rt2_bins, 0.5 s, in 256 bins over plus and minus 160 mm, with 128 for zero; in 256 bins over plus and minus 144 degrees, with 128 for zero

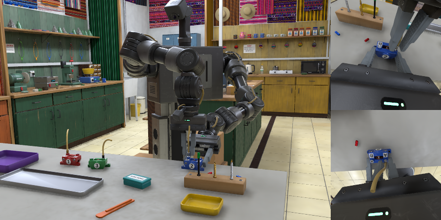R 638 -285 53, 0 0 -100, -58 -81 0, 16. L 647 -266 18, 62 -68 -40, -74 -68 0, 54. Camera 1556 -756 347, -91 39 -15, 40 92 -2

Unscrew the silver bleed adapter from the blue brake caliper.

0 128 129 128 128 128 75 218 128 128 128 128 128 128 152
